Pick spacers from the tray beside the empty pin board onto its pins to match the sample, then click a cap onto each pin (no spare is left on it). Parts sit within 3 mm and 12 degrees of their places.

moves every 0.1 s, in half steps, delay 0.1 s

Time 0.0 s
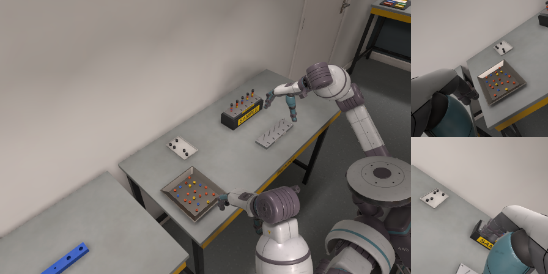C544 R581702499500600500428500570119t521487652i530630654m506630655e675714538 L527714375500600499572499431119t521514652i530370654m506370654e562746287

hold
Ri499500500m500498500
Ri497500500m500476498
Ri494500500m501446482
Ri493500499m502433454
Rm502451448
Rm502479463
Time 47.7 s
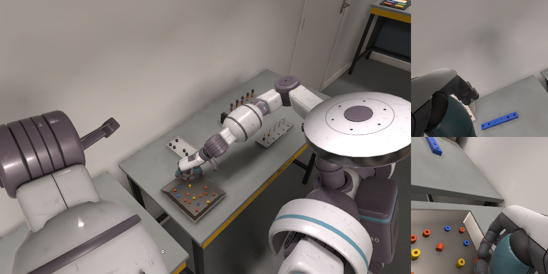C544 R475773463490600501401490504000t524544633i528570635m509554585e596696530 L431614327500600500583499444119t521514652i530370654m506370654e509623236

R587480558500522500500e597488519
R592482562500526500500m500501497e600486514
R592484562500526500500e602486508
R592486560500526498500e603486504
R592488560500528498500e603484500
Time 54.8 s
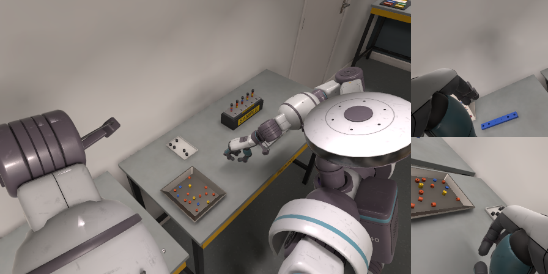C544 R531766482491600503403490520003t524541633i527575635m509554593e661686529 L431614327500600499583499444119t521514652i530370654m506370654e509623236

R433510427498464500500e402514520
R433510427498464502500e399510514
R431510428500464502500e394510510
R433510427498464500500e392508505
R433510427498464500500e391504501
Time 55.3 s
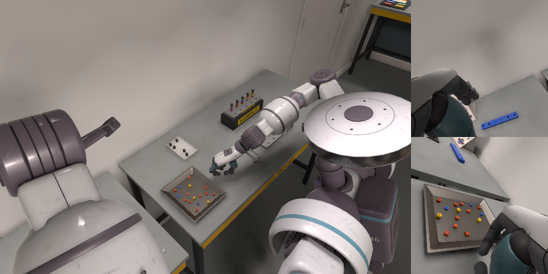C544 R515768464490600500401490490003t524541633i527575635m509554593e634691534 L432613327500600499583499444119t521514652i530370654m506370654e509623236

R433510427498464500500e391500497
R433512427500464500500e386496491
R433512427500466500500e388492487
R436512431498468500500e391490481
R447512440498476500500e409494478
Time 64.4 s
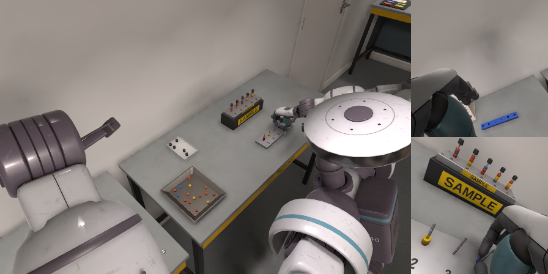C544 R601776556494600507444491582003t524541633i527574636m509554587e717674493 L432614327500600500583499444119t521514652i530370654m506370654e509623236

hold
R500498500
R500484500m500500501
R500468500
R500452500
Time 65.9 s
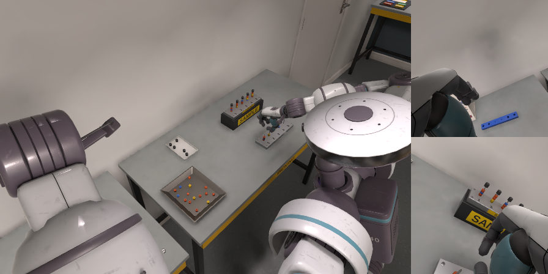C544 R575760535494600508441490580004t524541633i527575635m508554593e708676502 L432614327500600499583499444119t521514652i530370654m506370654e509623236

R416506433500496500500
R415506431500494500500
R416506433
R415508431500496498500
R415508431500496500500e380514556
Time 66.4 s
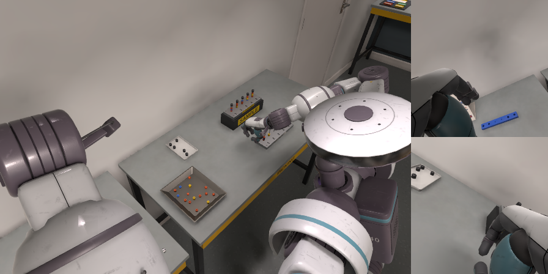C544 R552762517494600507438490578004t524541633i527575635m508554593e684679520 L432614327500600499583499444119t521514652i530370654m506370654e509623236

R416508433500496500500
R416508433500496500500
R415512431498496500500
R416510433500496500500e366520526
R416510433500494500500e365514518
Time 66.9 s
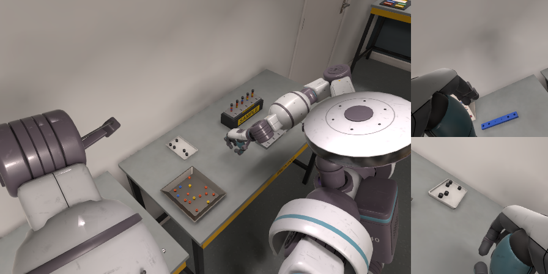C544 R529764498493600507435490576004t524541633i527575635m508554593e651684532 L431614327500600499583499444119t521514652i530370654m506370654e509623236

R415510431e366516510
R415510431500496500500e369520501
R417512431500496500500e372522493
R418514433500496500500e378522486
R416512433500496500500e381522480
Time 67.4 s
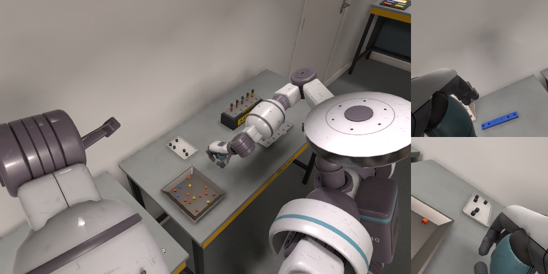C544 R507767480494600507432491573004t524541633i527575635m508554593e615689534 L431614327500600499583499444119t521514652i530370654m506370654e509623236

R416512433500496500500e384522473
R418514433500496502500e390520469
R422514437500496502500e399520464
R429514440e411520464
R446512454500498500500e434516469
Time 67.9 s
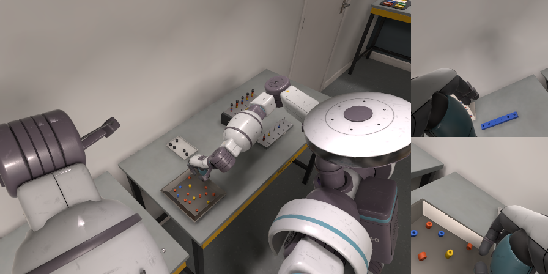C544 R484771462493600506430491571004t524541633i527575635m508554593e584695527 L431614327500600499583499444119t521514652i530370654m506370654e509623236

R466512470e459512479
R482504488500498502500
hold
hold
R502500500
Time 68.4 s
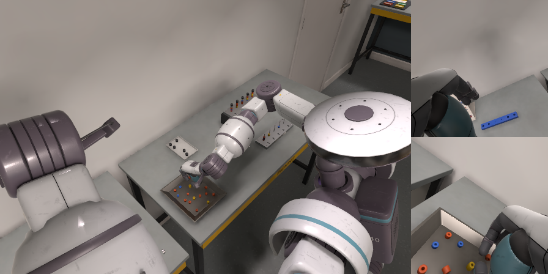C544 R478773456493600507429491570004t524541633i527575635m508554593e573697522 L431614327500600500583499444119t521514652i530370654m506370654e509623236

R500502498
R496512496
R495522495
R497524494
R498520498
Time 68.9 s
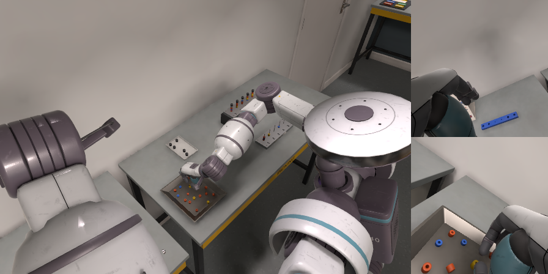C544 R477776455493600506429491570004t524541633i527575635m508554593e573699521 L431614327500600500583499444119t521514652i530370654m506370654e509623236

R498512500
R500504500
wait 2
Rt500502500i500499500
Rt500505500i500495500
hold
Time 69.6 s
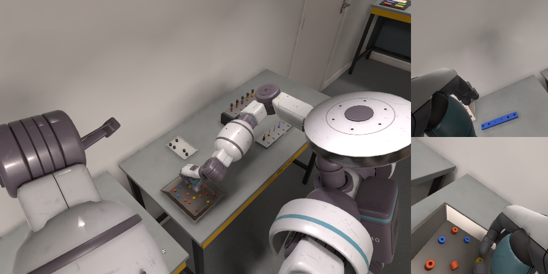C544 R477778455493600506429490570002t524542633i527575635m508554593e572701520 L432614327500600500583499444119t521514652i530370654m506370654e509623236

Rt500504500i500495500
Rt500503500i500495500
Rt500499499i500499499
Rt501501498i501497498m500500497
Rt501502498m500499496
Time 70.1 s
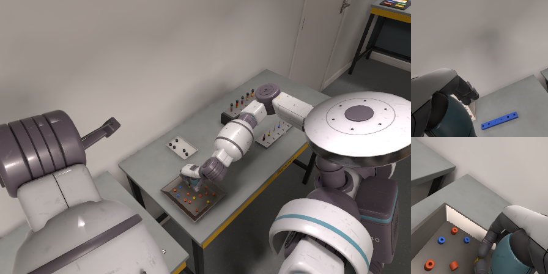C544 R477778455493600506429490570000t524545633i527571636m508554593e572701520 L432614327500600500583499444119t521514652i530370654m506370654e509623236

Rt501504499
R500492500i500497499m500500496
R502484502m500500496e498486504
R509476509m500500496e507480509
R520472518m500500496e524480515
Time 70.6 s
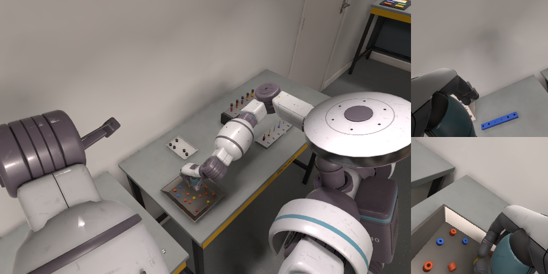C544 R477776456493600506429490570000t525545633i527571636m508554586e572700521 L431614327500600500583499444119t521514652i530370654m506370654e509623236

R542470535500502500500e551478526
R565474553t500503498m500501497e579476537
R580480563500502500500e597478539
R584482567500504500500e609478538
R585484569500504500500e615476533
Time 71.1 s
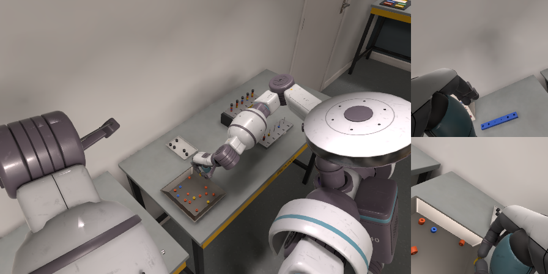C544 R493769468493599507430490571000t524545633i527571636m508555582e589694529 L432614327500600500583500444119t521514652i530370654m506370654e508624236

R585484569500504498500e618476526
R585486569500504498500e623478520
R585486571500504500500e628476511
R587490568500504500500e631478505
R587488568500504498500e632480497
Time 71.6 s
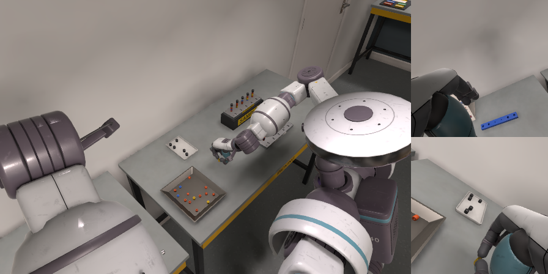C544 R516765487493599507433490574000t524545633i527571636m508555582e622688535 L431614327500600500583500444119t521514652i530370654m506370654e509624236

R585488569500506498500e632480489
R585488569e634480478
R585490569500504500500e637482470
R587492568500504500500e634484460
R587492570500506500500
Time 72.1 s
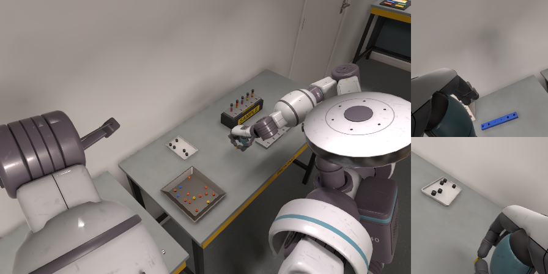C544 R539762506493600507436490576000t524545633i527571636m508555582e659682531 L431614327500600500583499444119t521514652i530370654m506370654e509624236

R587490570
R585492571500504500500
R585492569500504500500
R587494568500504500500e601488434
R587494568500504500500e593492431
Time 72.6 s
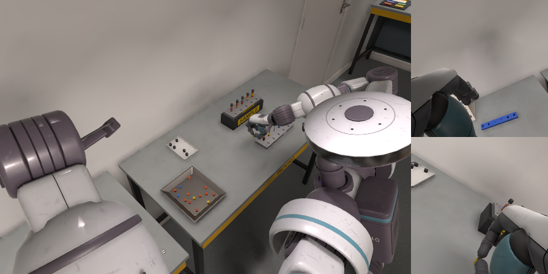C544 R562760525494600507439490578000t524545633i527571636m508555582e691678516 L432614327500600500583500444119t521514652i530370654m506370654e509623236

R585494571500506500500e583494432
R585494571e573490433
R587500568500504500500e563490436
R585496569e555488439
R582502567500504500500e544486448
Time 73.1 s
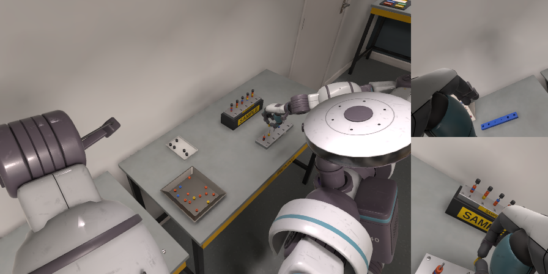C544 R585759544494600508442490581000t524545633i527571636m508555582e713675497 L432613327500600500583500444119t521514652i530370654m506370654e509624236

R576504562500504500500e535486458
R556510546e521488473
R536512530e512494484
R516508514
R504502504
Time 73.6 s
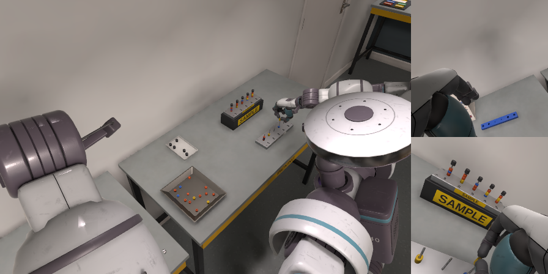C544 R601761556494600508443490582000t524545633i527571636m508555582e721672488 L432614327500600500583499444119t521514652i530370654m506370654e509624236

hold
hold
R500504500
R502510500
R502512500
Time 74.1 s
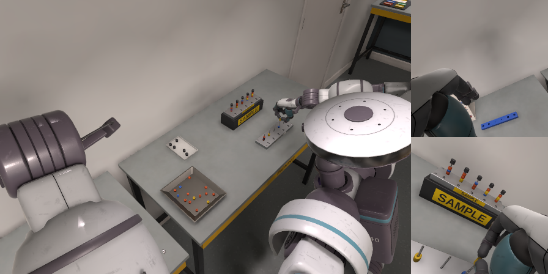C544 R601761556494600508443490582000t524545633i527571636m508555582e721672487 L432614327500600500583499444119t521514652i530370654m506370654e509623236

R500512500
R500516500
R500522498
R500528500
R500532500
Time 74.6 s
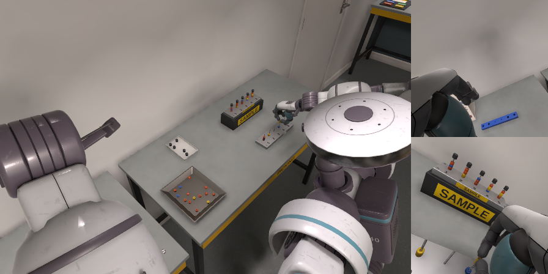C544 R601766556494600508443490582000t524545633i527571636m508555582e720673489 L432614327500600500583499444119t521514652i530370654m506370654e509623236

R502532500t500503499i501496497m500501499
R500526500
R500514500
R500504498
hold
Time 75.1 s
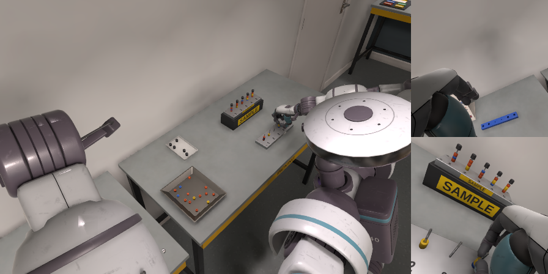C544 R601772556494600508443490582000t524545633i527570635m508556581e718674491 L431614327500600500583499444119t521514652i530370654m506370654e509623236

hold
Rt500502500i500497499
R500500500t500501500i500499500
Rt500499500i500501500
hold
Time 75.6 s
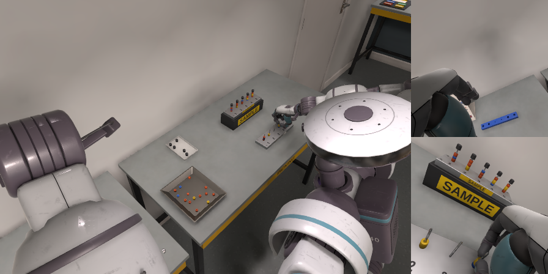C544 R601772556494600508443490582000t524545633i527571635m508556581e718674491 L432614327500600500583499444119t521514652i530370654m506370654e509623236

Rt500498500
Rt500497500i499504500m500499504
Rm500499507
Rm500499509
Ri500501500m500500507
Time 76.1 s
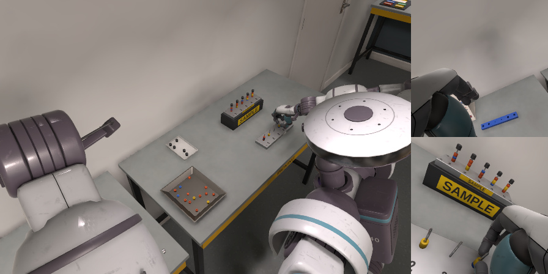C544 R601772556494600508443490582002t524542633i527575635m508555586e718674491 L432614327500600500583499444119t521514652i530370654m506370654e509623236

Rm500500503
R500498500m500500503
R500484500
R500468498t501500500e511500487
R498458496
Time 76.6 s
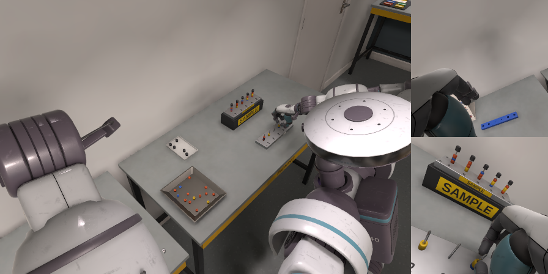C544 R601771556494600508443490582003t523542633i527575635m508554592e719673490 L431614327500600500583499444119t521514652i530370654m506370654e509623236

R491456493
R473464475498502502500
R450478455496504502500
R433488441495506505500e475514531
R424494432491508507500e470520538
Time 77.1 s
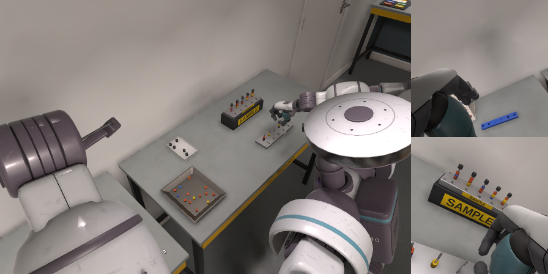C544 R594761549492600506445491583003t524541633i527575635m508554592e719673490 L432613327500600500583500444119t521514652i530370654m506370654e509623236

R421498429491510507500e459520547
R423502428491510507500
R421504429491508509500
R421506427489508509500
R421506427489510509500
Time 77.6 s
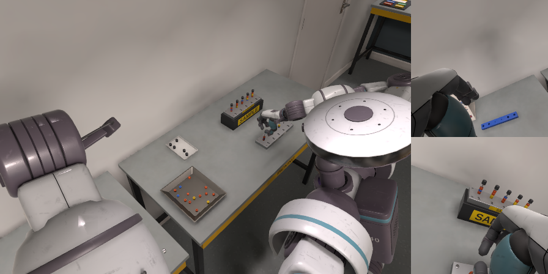C544 R572761529485599499453494588003t524541633i527575635m508554592e707677503 L432614327500600499583499444119t521514652i530370654m506370654e509623236

R423506428491510509500
R423508428491508509500
R421510429491508509500
R421510427491508509500
R421510427491510511500e384510556
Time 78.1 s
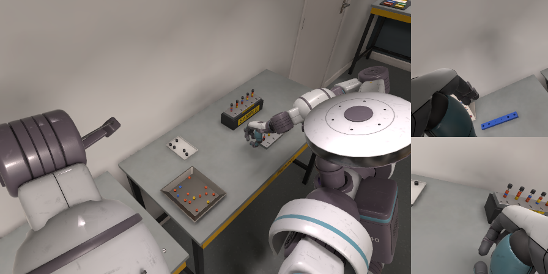C544 R551763509475597492462498592003t524541633i527575635m508554592e685680520 L432614327500600499583499444119t521514652i530370654m506370654e509623236

R423512428491510511500e379508550
R421510429493508509500
R423512426493508509500
R423512426493510511500
R423512428493510511500e365528518
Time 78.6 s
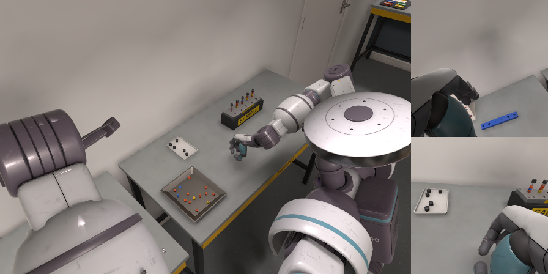C544 R529766489465593487470502595003t524541633i527575635m508554592e651684532 L431614327500600499583499444119t521514652i530370654m506370654e509623236

R423512428493510511500e364528510
R423514428493510511500e367536499
R423516426493508511500e372542491
R421514427493508511500e375542482
R423514426493510511500e378546474
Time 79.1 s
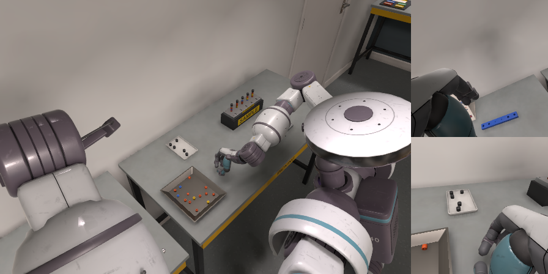C544 R508769469455588485478506597003t524541633i527575635m508554592e616693534 L431614327500600499583499444119t521514652i530370654m506370654e509623236

R423516428493510511500e385548467
R423516428495508513500e401566459
R427516430495508511500e418578453
R434516435495506509500e424566453
R448512452499504506500
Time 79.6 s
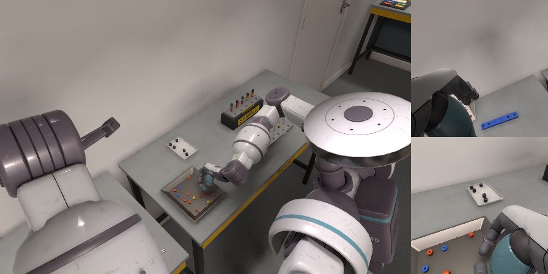C544 R487773450446582484486510599003t524541633i527575635m508554592e587709524 L431614327500600499583499444119t521514652i530370654m506370654e509623236

R468512469500502504500e467536474
R484506486e490524485
Re502512496
hold
hold
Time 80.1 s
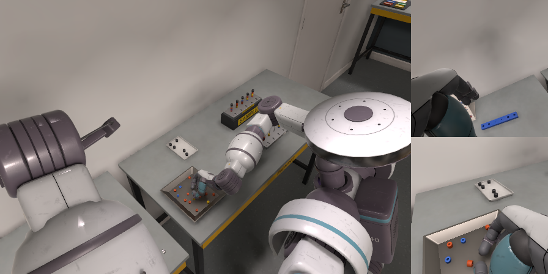C544 R480775444444581485487509599003t524541633i527575635m508554592e578717518 L431614327500600500583499444119t521514652i530370654m506370654e509623236

R490504499
R478508499
R476516499
R480520498
R488520499
